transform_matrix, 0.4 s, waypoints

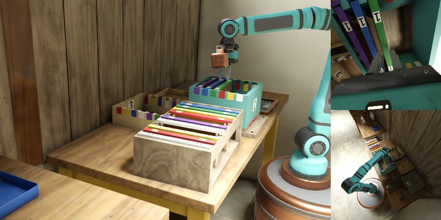R 530 47 227, 0 0 -100, -92 39 0, 27. Camera 674 1708 609, 7 -94 -32, -100 -9 3
matrix: -0.392 -0.920 0.002 0.530 -0.920 0.392 -0.003 0.047 0.002 -0.003 -1.000 0.227; gripper: 0.027

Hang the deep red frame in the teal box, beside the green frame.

matrix: -0.561 -0.828 0.001 0.555 -0.828 0.561 -0.004 0.121 0.003 -0.003 -1.000 0.268
